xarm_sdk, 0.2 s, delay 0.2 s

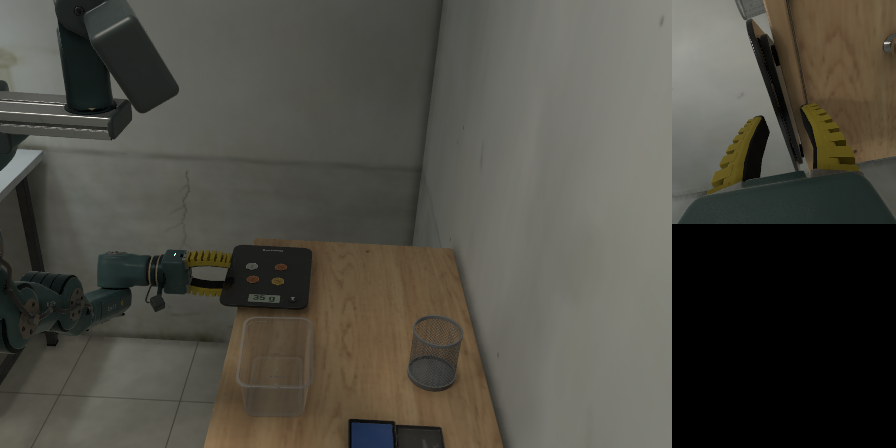R 243 483 12, 100 3 0, 0 0 -100, 45. Base. Camera 465 -642 775, -1 87 -49, 100 4 5
arm.set_servo_cartesian([243.3, 482.8, 12.2, -90.0, 0.1, -88.1])
arm.set_gripper_position(418)
base.move(0.0, 0.0, 0.0)

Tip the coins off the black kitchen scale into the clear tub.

arm.set_servo_cartesian([255.4, 483.0, 11.0, -90.1, 0.1, -88.0])
arm.set_gripper_position(356)
base.move(0.2, 0.0, 0.0)
